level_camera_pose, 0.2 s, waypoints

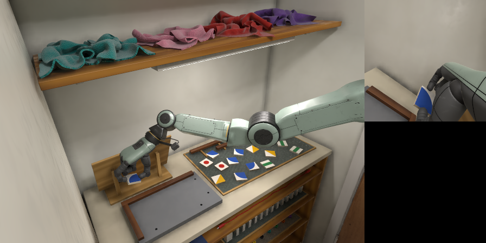R -226 605 667, -23 96 -14, -83 -27 -49, 27, tips 21 24 129, 22 88 130, 8 54 75, -14 52 67. Camera 769, -3 48 88, 100 6 0
R444651417477596486417473451027t500500500i500500500m500500500r500500500

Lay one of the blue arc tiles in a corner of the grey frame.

R444656417477596486417473451012t501506498i501493498m500499501
